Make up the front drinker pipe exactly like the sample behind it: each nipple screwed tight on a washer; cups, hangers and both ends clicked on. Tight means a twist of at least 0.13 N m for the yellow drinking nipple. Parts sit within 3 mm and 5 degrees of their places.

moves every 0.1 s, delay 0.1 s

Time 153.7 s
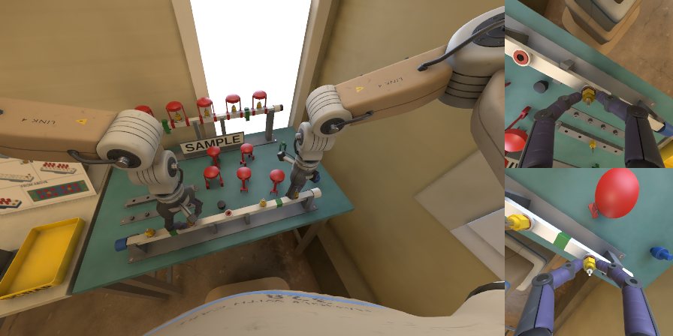C549 R534619327500600500570500571017t500484646i500517647e576517311 L451619304500600499431500427019t500518646i500483647e405526291

R500499498500529500500t500501500i500499500 L500498499500529500500t500496500i500505500e502494500
R500499498500548500500t500508496i500488495 L500499498500548500500t500495500i500501500
R500499498500558500500t500516492i500476488 L500499498500557500500t500499500i500502499
R500499499500561500500t500521490i500468483 L500499498500561500500t500493497i500514494e503490499
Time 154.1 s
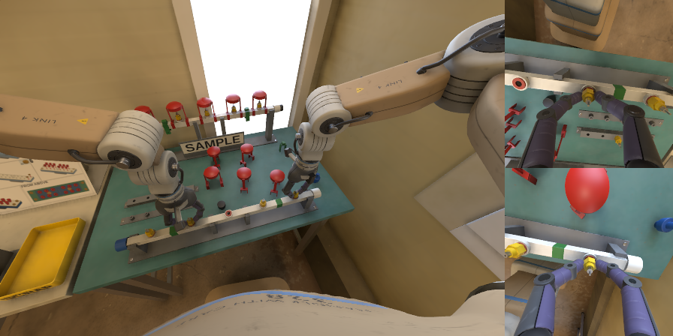C549 R534619327500600500598500520013t500486645i500516646e578521311 L451619304500600499403500477016t500516646i500483647e406524291

R500498499500560500500 L500499499500561500500t500485493i500526488
R500498498500561499500 L500499499500561500500t500480490i500532483
R500498498500560499500t500520490e500508502 L500498499500560500500
R499499498501561500500 L500498498500560500500t500480490
